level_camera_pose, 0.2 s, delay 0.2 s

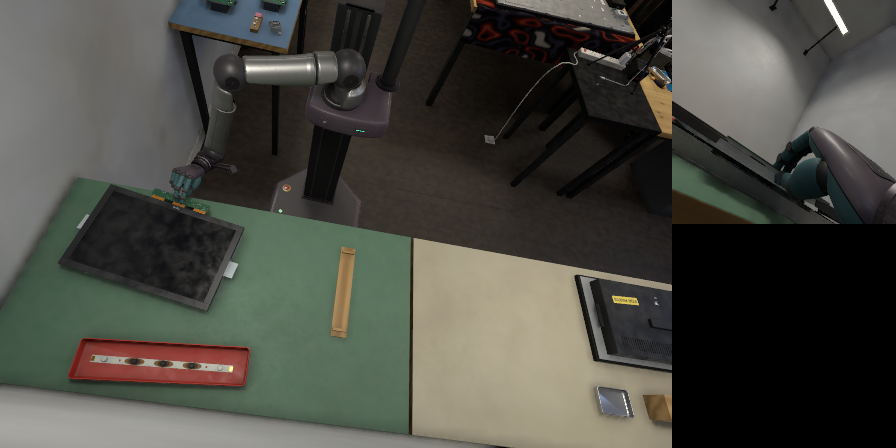R -341 1022 584, -30 36 -88, -13 -93 -34, 0, tips 14 41 124, 23 52 124, 6 52 124, -10 43 55, -22 42 51. Base. Camera 1922, 15 87 46, 99 -16 0
R415756396470536412487407466000t500500500i500500500m500500500r500500500l500500500 B500500500

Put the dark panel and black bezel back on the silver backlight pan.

R415758397470537412487407465000t509547466i493475485m498475482
